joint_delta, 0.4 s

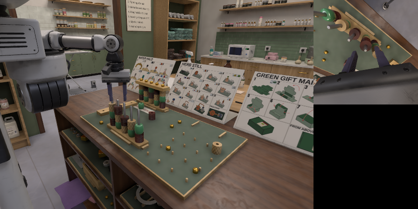R joints -92 107 74 139 66 87 83, 523 92 175, 0 -2 -100, -75 66 -1, 48. Torso joints 604. Base. Camera 137 -560 431, 64 68 -36, 73 -69 1

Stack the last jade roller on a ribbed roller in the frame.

R522517509371441522446500 B500500500
